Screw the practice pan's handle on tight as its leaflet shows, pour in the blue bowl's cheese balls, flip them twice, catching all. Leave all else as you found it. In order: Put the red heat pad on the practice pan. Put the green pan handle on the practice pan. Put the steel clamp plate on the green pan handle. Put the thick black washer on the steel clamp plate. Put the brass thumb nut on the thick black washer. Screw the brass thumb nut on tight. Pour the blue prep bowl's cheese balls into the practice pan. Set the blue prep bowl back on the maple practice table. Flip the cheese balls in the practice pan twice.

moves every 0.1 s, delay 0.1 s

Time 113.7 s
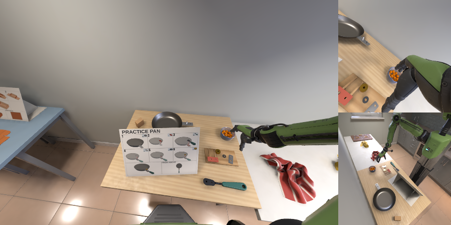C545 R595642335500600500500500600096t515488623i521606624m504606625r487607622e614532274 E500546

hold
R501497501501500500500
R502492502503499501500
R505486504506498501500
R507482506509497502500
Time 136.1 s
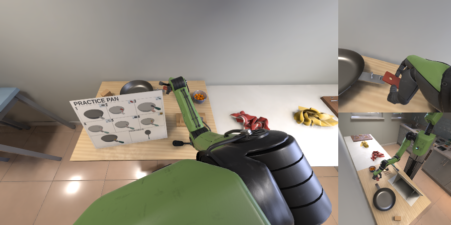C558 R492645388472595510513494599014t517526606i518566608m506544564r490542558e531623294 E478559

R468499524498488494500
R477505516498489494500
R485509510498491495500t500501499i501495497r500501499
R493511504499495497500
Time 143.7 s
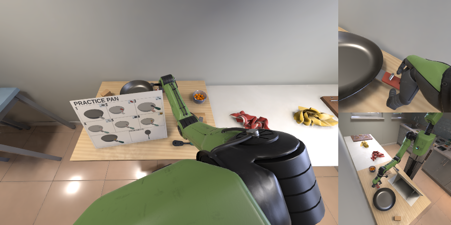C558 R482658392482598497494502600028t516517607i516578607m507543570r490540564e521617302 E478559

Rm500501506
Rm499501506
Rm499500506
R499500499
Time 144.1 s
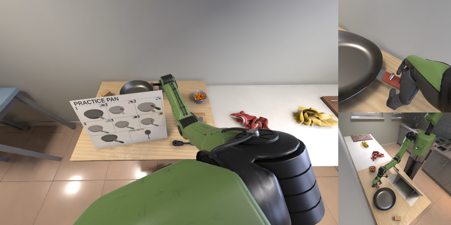C558 R482658392482598497494502600028t516517607i516577607m506544576r490541566e521617302 E478559

R499494499
R499487500500500500500
R501480500502501501500m500500502
R510476497506506505500m500500497
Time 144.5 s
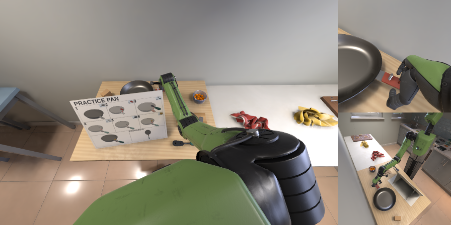C558 R482653392482598498495501600028t516517607i516577607m506544579r490541566e521617301 E478559

R525478491512513511500m500500496
R538486484515516514500
R547496478514516514500
R547504472511513513500
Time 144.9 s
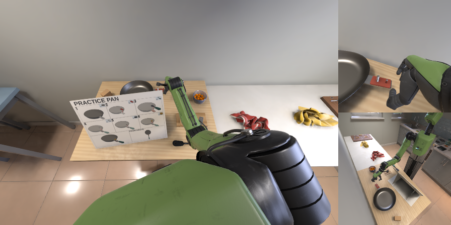C558 R495647387467592521516484597028t516517607i516577607m506544575r490541566e536626288 E478559

R543510466509510510500
R535511460507504506500
R526509454505499502500
R515506450502494497500
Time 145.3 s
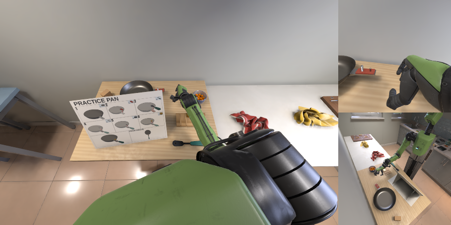C558 R510650371460586532525476594028t516517607i516577607m506544575r490541566e557629268 E478559

R505506447500490491500
R498505451499489489500
R495504459499490490500
R495502472499493493500
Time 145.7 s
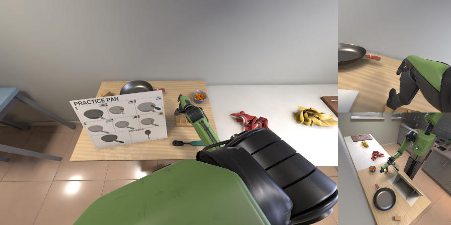C558 R511652350468591527507474596028t516517607i516577607m506544575r490541566e564629253 E478559

R496502486
R498501496499499499500
hold
R499500500
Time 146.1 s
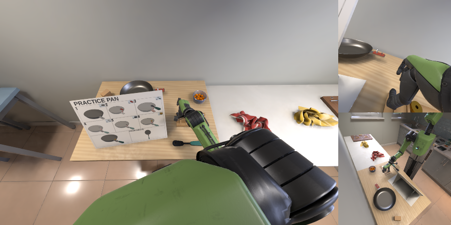C558 R511652348470592525505475597028t516517607i516577607m506544575r490541566e563629250 E478559

R499499500
R499494500e499495500
R500486500e500487500
R500479500e500480500
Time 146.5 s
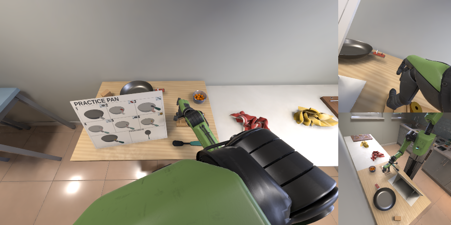C558 R511652348470592526505475597028t516517607i516577607m506544575r490541566e563630250 E478559

R500474500e501478501
R500473500e500478501
R500474500e501478501
R500478500e500478500
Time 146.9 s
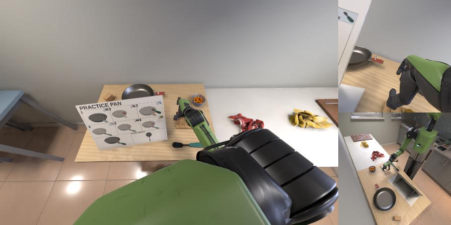C558 R511650348470592526505475597028t516517607i516577607m506544575r490541566e563630250 E478559

R500479500e500478500
R500478500e500478500
R500477500e500478500
R500478500e500478500
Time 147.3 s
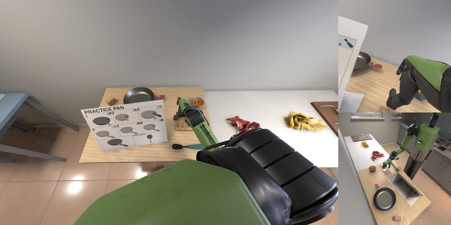C558 R511650348470592526505475597028t516517607i516577607m506544575r490541566e563629250 E478559

R500478500e500478500
R500479500e500478500
R500482500e500478499
R500489500e500483498
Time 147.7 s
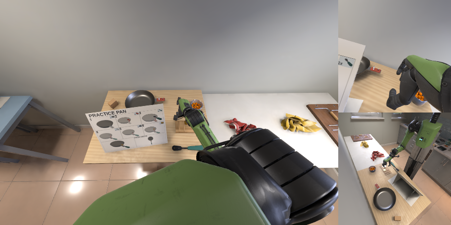C558 R511651348470592526505475597028t516517607i516577607m506544575r490541566e563630250 E478559

hold
hold
hold
hold
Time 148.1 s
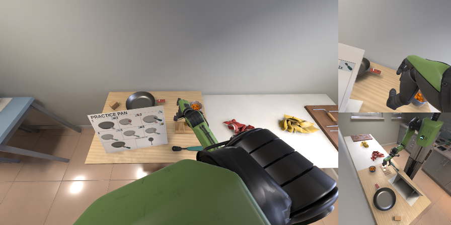C558 R511652348470592525505475597028t516517607i516577607m506544575r490541566e563629250 E478559

hold
Rt501499503i500502505m500500502
Rt502493511i501510513m500502517
Rt501484516i503521516m499518538
Rt497475513i504525511m500551546
Rt500479506i506517504m501554533
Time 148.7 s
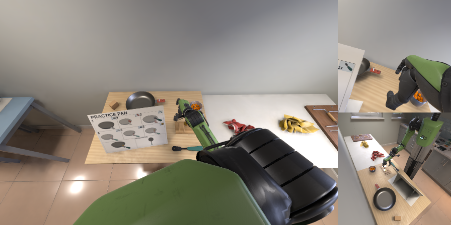C558 R511652348470592525505475597063t517501623i518599624m504561613r490541566e563629250 E478559

Rt499487501i505507500m502544512
Rt500495499m501521500
R500500500
Rt499503501i501498500m500498499
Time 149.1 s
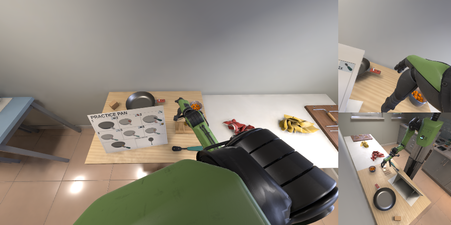C558 R511652348470592525505475597096t516488623i523603625m506604625r490541566e563629250 E478559

R502502496t499512501i501490500m500488500
R505505491499500499500t500515501i501490500m500487500
R508508485498499498500t500512500i500493499m500487500
R511511480497499498500t500510500i500492499m500488500
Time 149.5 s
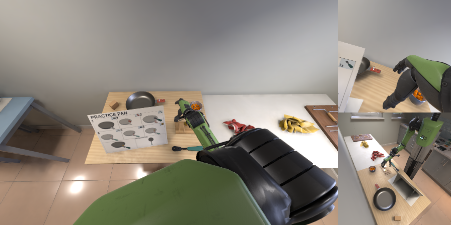C558 R512653346470592524504476597077t515501625i524592626m506594625r490541566e565628247 E478559

R516516472496499497500t500512500i500489500m500488500
R520521464494499497500t500507500i500489500m500495500
R522523459493498496500t500504500i500495500m500495500
R523523457492498496500t500499500i500500499m500499500
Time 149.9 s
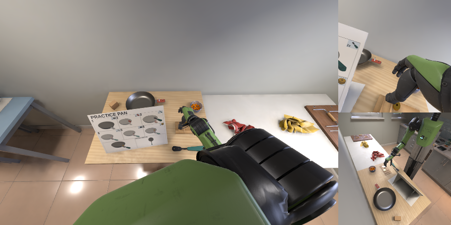C558 R519661333474595517502482598055t515512625i524581626m506582625r490541566e575622237 E478559

R523523457492498496500t500506500i500498500m500496500r500500499
R523523458492498496500t500499500i500499500m500500501r500499500
R523524458492498496500t500508499i500494500m500496499r500500499
R523524458492498497500t500500499i500499500m501500500r500500501
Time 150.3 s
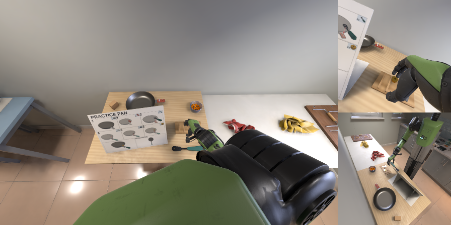C558 R531672313480598504497495600050t515514624i524579625m506580625r490540565e585613228 E478559

R522525460492499497500t500501500m500500499
R520525464493500498500t500497500i500502500m500501500
R515524474495500499500
R510522483497500499500t500499500
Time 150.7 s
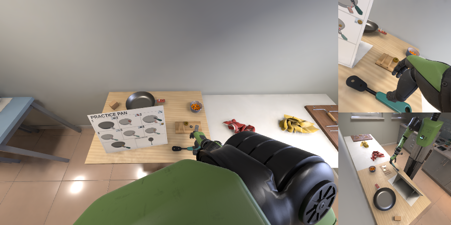C558 R539682299482598495497504600049t515514624i524579625m506579625r490540566e589606221 E478559

R505518492
R501514497
R499509500
hold
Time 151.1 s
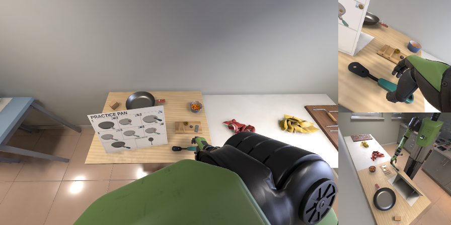C558 R540688296483598494497506600050t515514624i524579625m506579625r490540566e587608219 E478559

hold
hold
R500504501
R500508502
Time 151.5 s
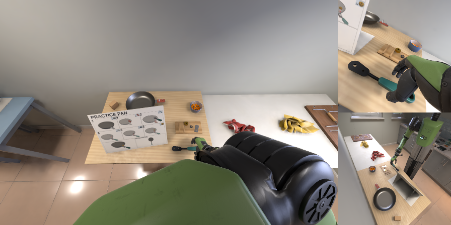C558 R540689296483598494497505600050t515514624i524579625m506579625r490540566e586608219 E478559

R500511502501500500500
R500512501
R500511500
R500509500500500499500
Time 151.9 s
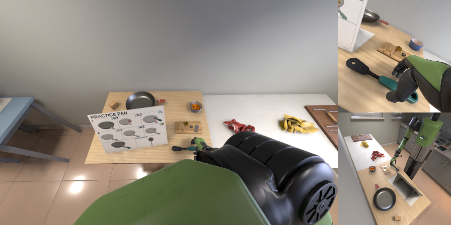C558 R540694297483598495497505600050t515514624i524579625m506579625r490540566e583610219 E478559

R500506501
R500504501
R500502500m500501501
R500502499
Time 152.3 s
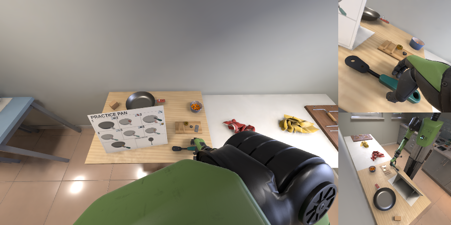C558 R540695298484599495496504600049t515514624i524579625m506577624r490540566e582611220 E478559

hold
Rm500503502
Rt500504500i500496500m500498502
Rt500505500i500495500m500497501
Rt500505500i500495500m500496501
Rt500504500i500495500m500496500
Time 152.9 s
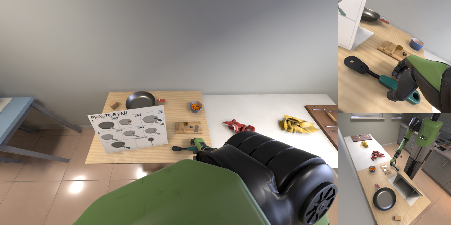C558 R540695298483599496496504600040t515519624i524574625m506574625r490540566e582612220 E478559

Rt500504500i500495500
Ri500495500m500496500
Rt500504500i500495500m500496501
Rt500504500i500495500
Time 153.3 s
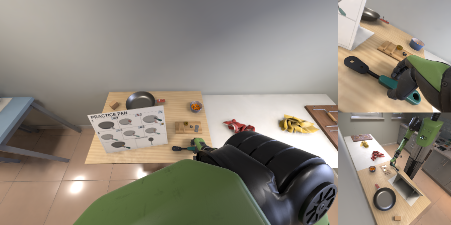C558 R540695298484599495496504600033t515521624i524569625m506571624r490540566e582612220 E478559

Rt500499500i500495500m500496501
Ri500495500m500496500
Ri500495500m500496500
Ri500495500m500496500
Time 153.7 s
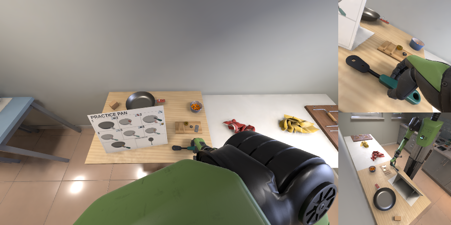C558 R540695298484599495496504600029t515521624i524563625m507567625r490540566e582612220 E478559

Ri499500500m500496501
Ri500502500m500496501
Ri500502500m500496501
Rm500496500
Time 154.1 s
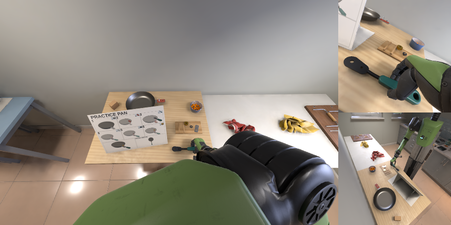C558 R540695298483599495496504600027t515521624i524563625m507563625r490540566e582612220 E478559

Rm500495500
Rm500498500
Rt501510499i499496499m499497499r500500499
Rt501519496i499492497m499494497r500500497
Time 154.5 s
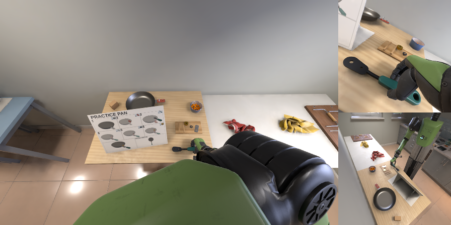C558 R540695298484599495496504600026t515521624i524562625m507561625r490540566e582611219 E478559

Rt502525494i498489497m499491496
R501500497t501522494i499491497m499490496r500500497
R501498497t501522494i499490497m499488496r500500497
R501495498
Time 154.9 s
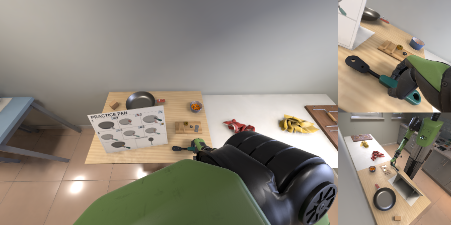C558 R540695297484599495496505600021t515524624i523560625m506561625r490541562e582611219 E478559

R500493500m500488495r500500497
R499491500r500500497
R499490500500500500500
R499487499r500501497
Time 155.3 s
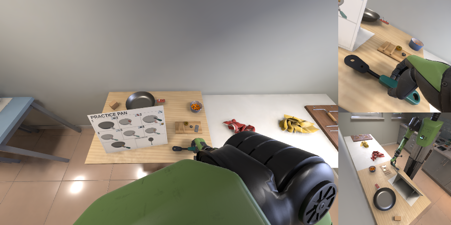C558 R540692297484598495496505600021t515524624i524560625m506561625r490541559e584610219 E478559

R500485499
R500485500500500500500
R500486500r500501499
R500491500500500500500
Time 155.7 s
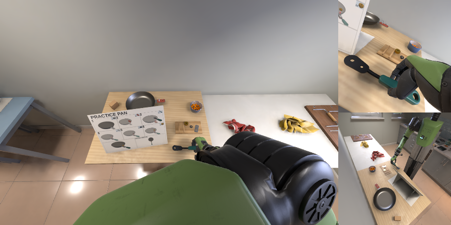C558 R540685297483598494496505600021t515524624i524560625m506561625r490542556e588607220 E478559

hold
hold
hold
R498499504
R498498509501500499500
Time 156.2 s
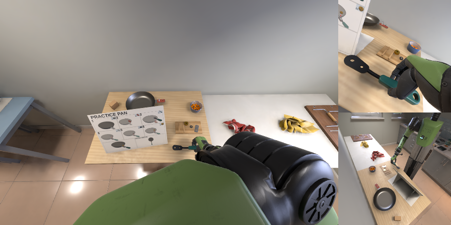C558 R540685298483598495496505600021t515524624i524560625m506561625r490542556e588607220 E478559

R497498514502500499500
R496498519502500499500
R493496526503501499500
R491495534504501498500
